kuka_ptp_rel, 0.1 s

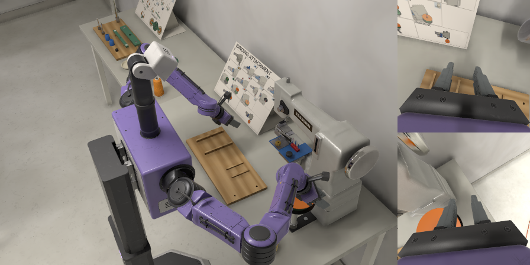R joints 122 74 49 124 32 75 57, 537 -340 283, 60 -18 -78, -30 -95 -1, 34. L joints 106 65 42 123 11 58 79, 515 291 156, 64 6 -76, 10 -99 0, 45. Torso joints 827. Base. Camera -204 -1096 1627, 26 67 -70, 91 -42 -6

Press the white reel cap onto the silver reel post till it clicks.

R: PTP_REL {A1 -0.32, A2 0.52, A3 -0.24, A4 -0.93, A5 -0.57, A6 -0.53, A7 1.04}
L: PTP_REL {A1 0.01, A2 -0.02, A3 0.00, A4 0.03, A5 -0.02, A6 0.05, A7 0.00}
